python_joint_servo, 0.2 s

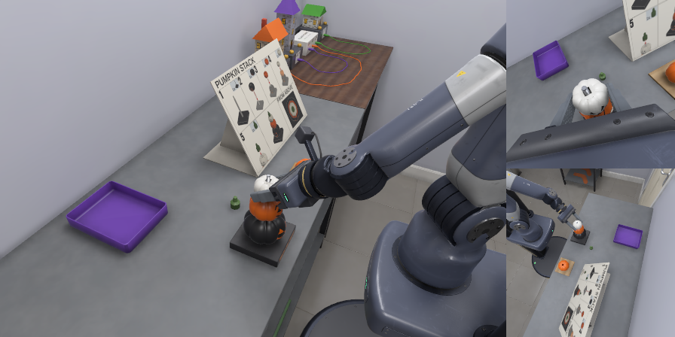R joints -34 7 126 -78 38 -67, 427 87 164, 74 -22 -63, -29 -96 0, 56. Torso joints 487. Base. Camera 259 574 630, 30 -72 -63, -91 -41 3
arm.servo_j([-0.591, 0.130, 2.192, -1.360, 0.655, -1.173])
arm.gripper.move(0.056)
torso.move(0.487)
base.move(0.000, 0.000, 0.000)

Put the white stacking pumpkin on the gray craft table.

arm.servo_j([-0.589, 0.064, 2.154, -1.234, 0.682, -1.335])
arm.gripper.move(0.043)
